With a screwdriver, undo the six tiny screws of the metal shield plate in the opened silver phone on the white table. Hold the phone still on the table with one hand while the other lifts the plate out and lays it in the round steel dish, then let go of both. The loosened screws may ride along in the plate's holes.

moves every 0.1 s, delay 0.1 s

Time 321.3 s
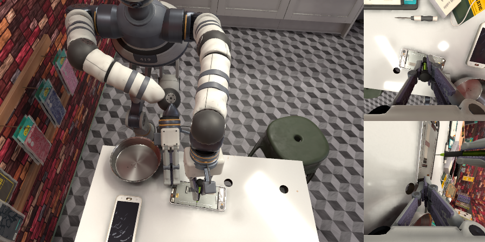C554 R495680328505555417503417445000e433626397 L514664314499599484401497489010e523613390

hold
L500504499501478504500
L500504500501457507500
L499504500501447508500
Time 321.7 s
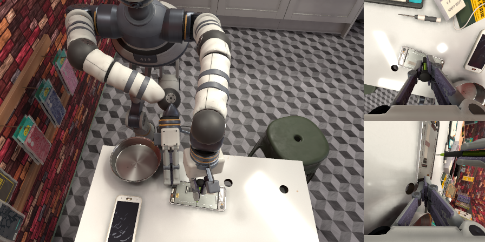C554 R495680328505555417503417445000e433626397 L514664314499599484405494470010e523612390

L499504500501447508500
R500503500 L499504499501446509500
L499504499501446509500
R500504500 L499504499501445509500
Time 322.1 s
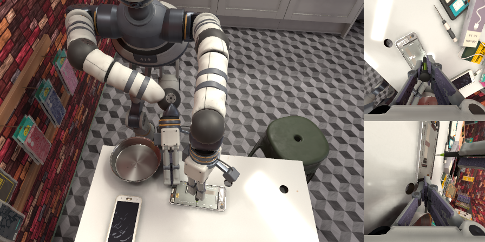C554 R495680328504555417504417445000e433626397 L513664314499599484452485414010e521612390

L499504499501446508500
L499504499501446508500
L499504499501445509500
L500504499501446509500
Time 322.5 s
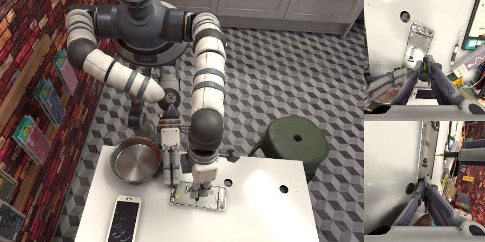C554 R495680328505555417503417445000e433626397 L513664314499599484527485405010e519612390

L500504499501446509500
L500504499501446508500
L500504499501446508500
L500504498501445508500
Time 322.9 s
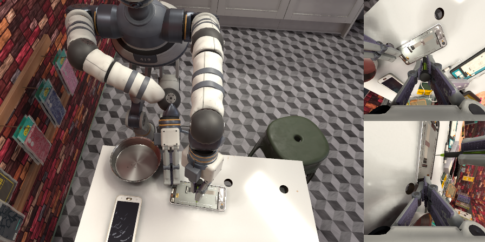C554 R495680328504555417503417445000e433626397 L513664314499599484586493449010e518611390

L500504498501445509500
L500504498501446508500
L500504499501446509500
L501504499501446509500
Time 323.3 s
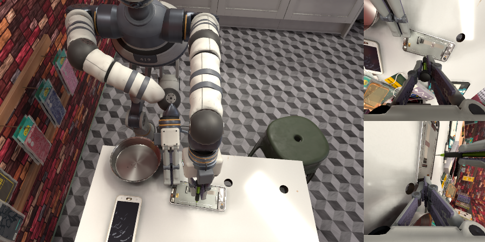C554 R495680328504555417503417445000e433626397 L513664314499599484597505523010e517612390

L501504499501446509500
L501505499502445508500
L500505499502445508500
L501505499501446509500
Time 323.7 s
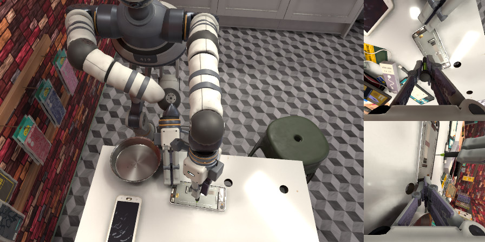C554 R495680328504555417503417445000e433626397 L513664313499599484553514584010e516613390

L501505499501446509500
L501505499501445509500
L500505499502449508500
L500505500501467505500
